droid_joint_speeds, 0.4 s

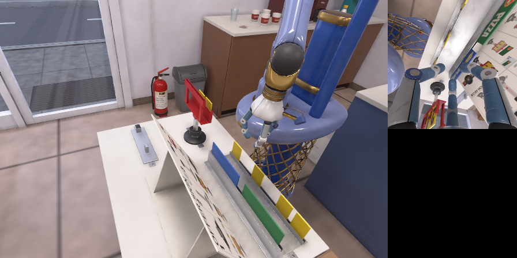R joints -30 11 15 114 -9 53 50, 357 261 210, 8 -2 -100, 100 0 8, 34, tips 0 -25 147, 22 12 147, -21 13 147. Torso joints 514. Base. Camera 771 654 658, -35 -70 -62, -91 41 5

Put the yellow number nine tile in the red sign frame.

[-0.46, 0.64, 0.10, -0.64, -0.13, 0.13, 0.56, 0.76, 0.000, 0.000, 0.000, 0.000, 0.000, 0.000, 0.000, 0.000, 0.000, 0.000, 0.000, 0.000, 0.000]
